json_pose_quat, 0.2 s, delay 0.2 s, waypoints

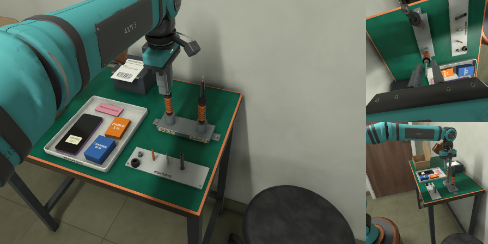R 767 -9 148, 0 0 -100, -100 10 0, 24. Camera 238 -217 582, 67 21 -71, 27 -96 -3
{"arm": {"position": [0.767, -0.009, 0.148], "rotation": [0.001, 0.673, -0.740, 0.001], "gripper": 0.024}}

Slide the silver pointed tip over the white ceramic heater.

{"arm": {"position": [0.766, -0.009, 0.179], "rotation": [0.000, 0.673, -0.740, 0.001]}}
